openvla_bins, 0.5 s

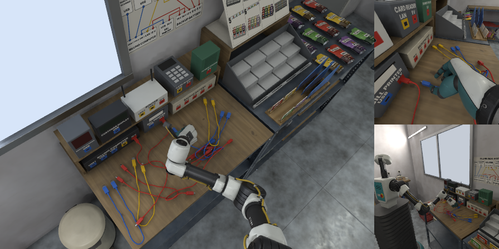R -32 33 1242, -39 2 92, 78 -53 34, 13, tips 16 28 124, 15 67 126, 6 44 74, -10 41 66, -22 39 59. Base. Camera 1967, 5 -50 -86

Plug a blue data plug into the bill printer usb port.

125 116 139 107 105 141 0 129 140 125 130 116 125 128 128 126 128 128 126 128 129 127 128 128 128
